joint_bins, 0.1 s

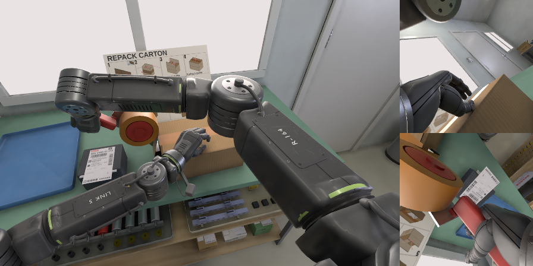R joints 92 9 -87 76 57 -72 -89, 660 36 1026, 95 -12 -28, -22 38 -90, 6, tips -13 7 100, 19 27 70, 5 25 68, -7 22 66, -16 25 65. L joints 63 10 -88 93 -28 -23 92, 495 -227 941, 40 -69 -61, -31 53 -79, 10, tips 13 -30 103, 18 -52 105, 3 -53 105, -11 -53 102, -23 -55 92. Torso joints 671. Base. Head -26 41. Camera 127 -34 1349, 68 -32 -66, -43 -90 0

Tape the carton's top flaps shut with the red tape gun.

131 128 125 128 131 129 129 9 128 128 128 128 128 128 128 128 128 128 128 128 128 128 128 130 128 127 129 130 127 128 134 128 128 128 128 128 128 128 128 128 128 128 128 128 128 128 126 128 128 128 128 128
